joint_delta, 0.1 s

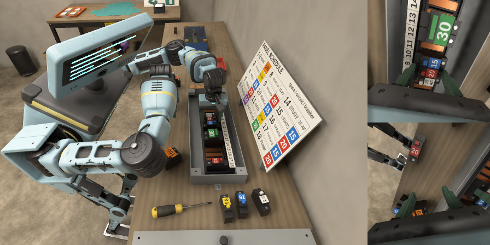R joints 136 9 -77 104 106 -100 -38, 391 27 982, 0 1 -100, 69 72 1, 65. L joints 138 22 -95 81 103 -93 -23, 575 101 932, 0 1 -100, -99 -13 0, 65. Torso joints 310. Base. Camera 564 -608 1565, -11 72 -68, 99 13 -2

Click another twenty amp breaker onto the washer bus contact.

R493432514517498505330500 L524509499506520488522500 B500500500
